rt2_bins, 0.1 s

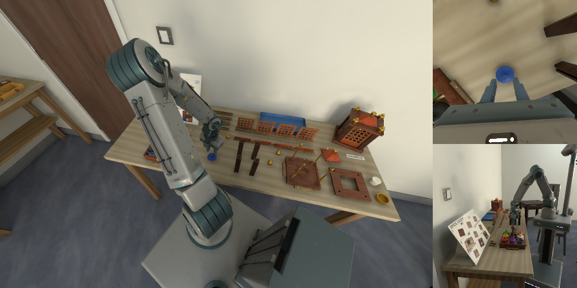R 268 -293 61, 0 0 -100, -100 0 0, 36. Base. Head -55 52. Camera -33 88 743, 36 -50 -79, -82 -58 0

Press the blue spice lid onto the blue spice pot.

0 128 128 128 128 128 128 171 128 128 128 128 128
